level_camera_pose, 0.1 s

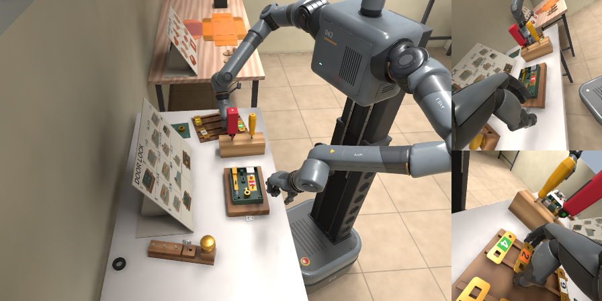R 12 983 1195, -1 100 0, 26 0 -97, 70, tips 17 4 123, 28 91 124, 6 91 124, -13 41 62. L 177 862 694, -1 100 -1, 62 0 -78, 34, tips 17 -22 124, 26 -72 124, 6 -72 125, -13 -40 66. Base. Camera 1005, 0 69 73, 100 1 0
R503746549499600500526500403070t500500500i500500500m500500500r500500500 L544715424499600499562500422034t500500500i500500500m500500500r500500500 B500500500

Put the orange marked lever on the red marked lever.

R503743549499600500526500403056t500504500i500498500m500498500 Li500501500
